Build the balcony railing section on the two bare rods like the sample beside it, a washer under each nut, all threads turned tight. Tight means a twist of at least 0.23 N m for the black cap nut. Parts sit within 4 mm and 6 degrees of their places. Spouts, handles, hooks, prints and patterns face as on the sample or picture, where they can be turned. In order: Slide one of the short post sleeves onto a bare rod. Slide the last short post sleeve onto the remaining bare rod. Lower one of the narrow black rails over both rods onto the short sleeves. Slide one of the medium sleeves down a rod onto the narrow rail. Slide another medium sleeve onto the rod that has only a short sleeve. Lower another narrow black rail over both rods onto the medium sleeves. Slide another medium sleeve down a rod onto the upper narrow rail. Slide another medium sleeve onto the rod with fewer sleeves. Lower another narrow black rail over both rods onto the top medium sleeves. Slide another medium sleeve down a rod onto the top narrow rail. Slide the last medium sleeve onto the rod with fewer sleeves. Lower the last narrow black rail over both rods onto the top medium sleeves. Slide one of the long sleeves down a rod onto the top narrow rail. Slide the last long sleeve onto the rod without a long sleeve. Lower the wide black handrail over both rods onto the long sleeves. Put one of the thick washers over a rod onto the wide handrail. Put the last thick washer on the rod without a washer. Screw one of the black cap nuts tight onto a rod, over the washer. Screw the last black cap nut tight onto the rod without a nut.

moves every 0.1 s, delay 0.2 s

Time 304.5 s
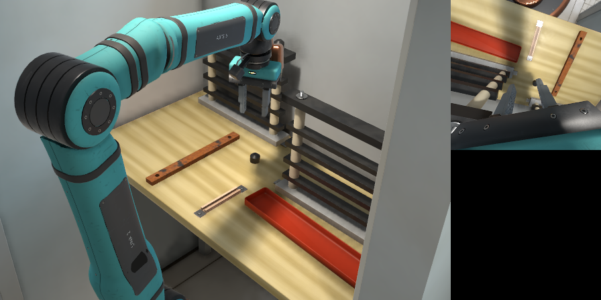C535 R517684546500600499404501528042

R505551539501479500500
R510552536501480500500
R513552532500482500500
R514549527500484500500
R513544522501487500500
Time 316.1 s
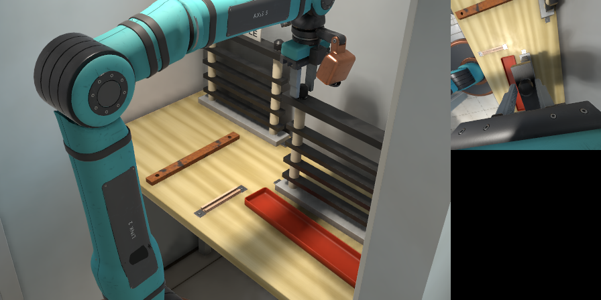C535 R544666539500600500568501573037

R500499499500433499500
R500499499500432499500
R499499500500432500500
R499499500500433500500
R499499500500433500500
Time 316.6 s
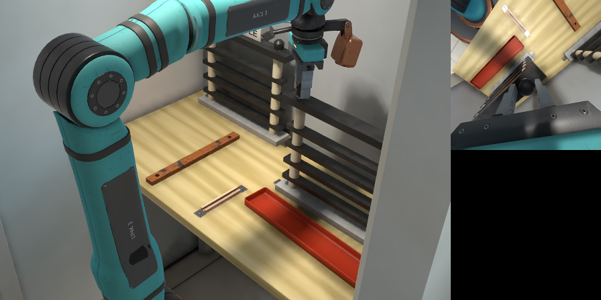C535 R544666539500600500471500596037

R500498499500433500500
R499498499501433500500
R499499499501433500500
R499499499500433500500
R500499499500433500500
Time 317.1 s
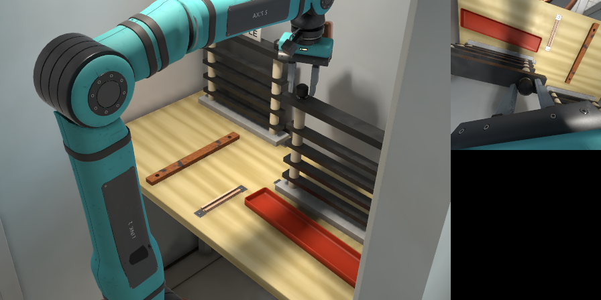C535 R544665539500600500403500523037

R500499500500433500500
R499499499500433500500
R499499499500432500500
R499499499500432500500
R500499500500433500500
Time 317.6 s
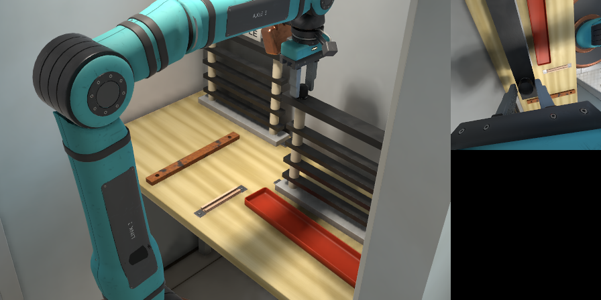C535 R544665539500600500431500428037

R500499500500433500500
R499498499500433500500
R499498499500440500490
R499499499500479500500
R500499500499523500471
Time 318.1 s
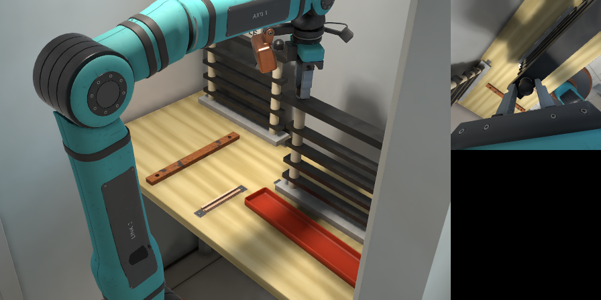C535 R544665539500600501528501404037

R500499500499555500500
R500499500500566500500
R500499500500568500500
R500499500500568500500
R500499499500568500500
